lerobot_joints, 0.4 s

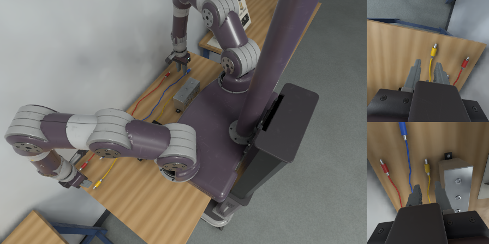R joints 21 48 23 93 1 15 68, 421 -329 148, 0 0 -100, -100 -1 0, 30. L joints 33 59 8 91 0 22 57, 417 420 145, -1 -1 -100, 100 0 -1, 30. Torso joints 918. Base. Camera -92 331 968, 33 -39 -86, -83 -55 -6
{"right_j1.pos": 21.5, "right_j2.pos": 48.4, "right_j3.pos": 23.2, "right_j4.pos": 93.0, "right_j5.pos": 0.6, "right_j6.pos": 15.4, "right_j7.pos": 67.5, "right_grip.pos": 32, "left_j1.pos": 33.0, "left_j2.pos": 59.5, "left_j3.pos": 8.4, "left_j4.pos": 91.2, "left_j5.pos": 0.0, "left_j6.pos": 21.6, "left_j7.pos": 56.8, "left_grip.pos": 32, "t1.pos": 918.1, "forward.pos": 0.0, "left.pos": 0.0, "turn_left.pos": 0.0}

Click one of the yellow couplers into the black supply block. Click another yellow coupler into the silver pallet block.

{"right_j1.pos": 21.1, "right_j2.pos": 56.9, "right_j3.pos": 23.3, "right_j4.pos": 86.1, "right_j5.pos": -0.8, "right_j6.pos": 13.6, "right_j7.pos": 70.2, "right_grip.pos": 54, "left_j1.pos": 31.3, "left_j2.pos": 67.4, "left_j3.pos": 8.6, "left_j4.pos": 84.3, "left_j5.pos": 0.0, "left_j6.pos": 20.4, "left_j7.pos": 58.1, "left_grip.pos": 32, "t1.pos": 918.0, "forward.pos": 0.0, "left.pos": 0.0, "turn_left.pos": 0.0}
